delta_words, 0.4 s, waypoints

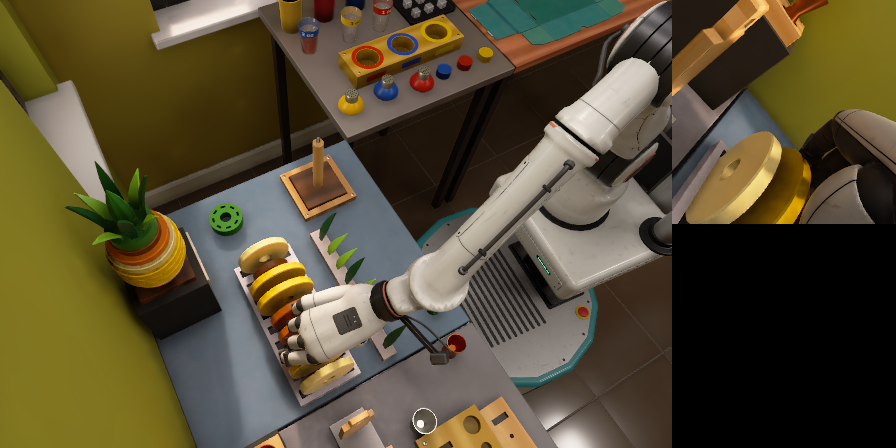R -12 913 247, -31 93 18, -86 -20 -46, 56, tips 21 14 177, 21 120 178, 8 62 105, -14 57 94, -30 56 84. Base. Camera 982, 3 88 48, 100 -4 0

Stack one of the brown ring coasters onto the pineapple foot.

R down 6 away 1 tipaway 0 close 26t500515500i500485500m500500499r500500499l500501499 B500500500
